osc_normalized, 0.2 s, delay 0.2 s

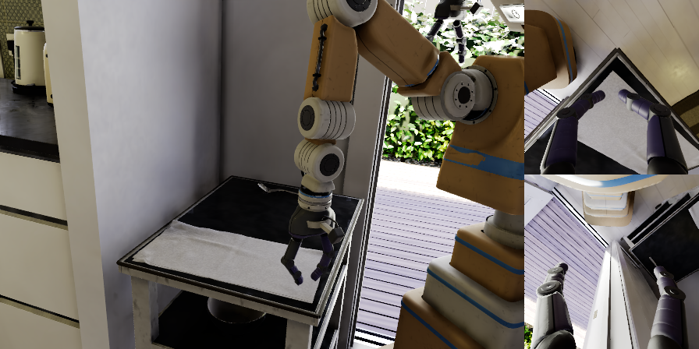R 281 44 1110, 0 0 -100, 0 100 0, 126, tips 0 -74 146, 0 74 147. L 14 578 725, 0 0 -100, -4 100 0, 19, tips 0 18 146, 0 -18 147. Camera -581 973 1182, 85 -41 -34, -42 -91 5

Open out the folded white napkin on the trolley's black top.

[0.000, 0.000, 0.000, 0.000, 0.000, 0.000, -1.00, 0.000, 0.000, 0.000, 0.000, 0.000, 0.000, 0.000, 0.011, -0.027, -0.001, 0.001, -0.035, 0.70, 0.000, 0.000, 0.000, 0.000, 0.000, 0.000]
